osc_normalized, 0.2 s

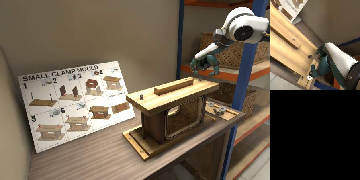R 450 -502 204, -7 -5 -100, 91 -41 -4, 28, tips 16 16 108, 16 76 107, 6 43 74, -10 40 66, -21 39 59. Base. Camera 415 145 379, 47 -81 -36, -87 -48 -6

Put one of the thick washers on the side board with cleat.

[-0.141, -0.191, -0.159, -0.031, 0.002, 0.017, 0.49, -0.002, -0.009, 0.001, -0.005, 0.004, -0.002, 0.000, 0.000, 0.006, 0.000, 0.007, 0.001, 0.006, 0.000, 0.006, 0.000, 0.000, 0.000]
